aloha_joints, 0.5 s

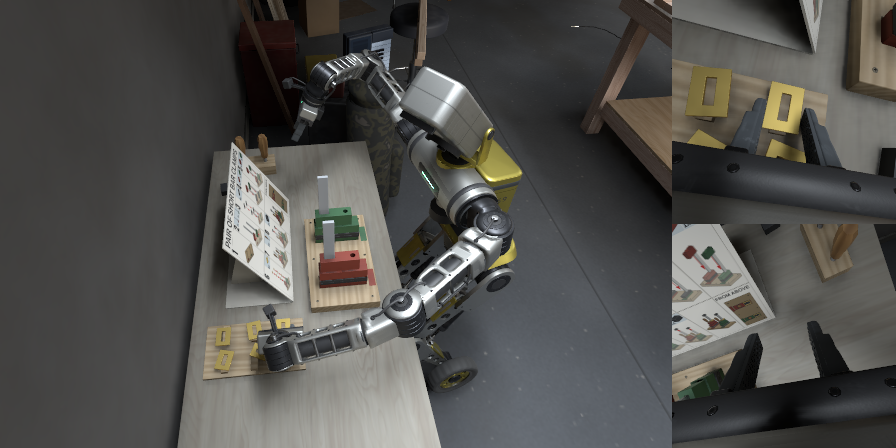R joints 149 78 -120 122 -87 96 61, 386 -358 266, 40 -15 -91, -34 -94 0, 49. L joints 81 26 -99 35 -39 82 -101, 574 170 33, -13 -68 -72, -98 19 0, 38. Torso joints 301. Base. Camera 615 790 1102, -20 -65 -74, -95 30 -1
[1.420, 0.459, -1.733, 0.616, -0.680, 1.424, -1.768, 0.34, 2.604, 1.353, -2.087, 2.136, -1.523, 1.682, 1.062, 0.44, 0.301, 0.000, 0.000, 0.000]

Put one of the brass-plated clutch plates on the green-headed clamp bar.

[1.439, 0.473, -1.731, 0.643, -0.683, 1.427, -1.747, 0.00, 2.604, 1.354, -2.086, 2.137, -1.523, 1.682, 1.062, 0.44, 0.301, 0.000, 0.000, 0.000]
